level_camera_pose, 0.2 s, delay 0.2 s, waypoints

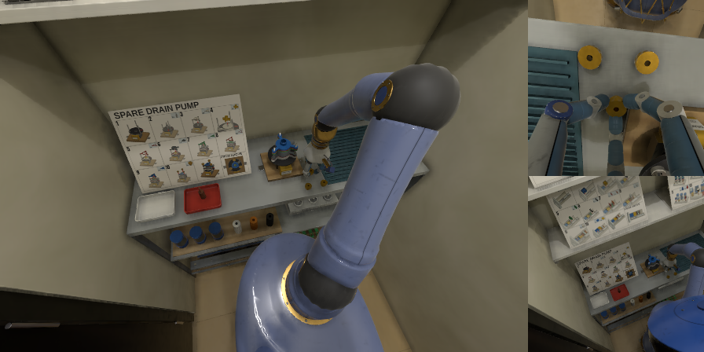R 184 640 481, 0 100 0, -98 0 19, 20, tips 0 -18 145, 16 9 145, -16 9 145. Base. Head -11 55. Camera 674, 0 82 58, 100 0 0
R546660370500600500402500519020t500500500i500500500m500500500 B500500500 E500500

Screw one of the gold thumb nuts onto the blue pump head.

R546647371500600500400500491005t500509496i489493494m511494494
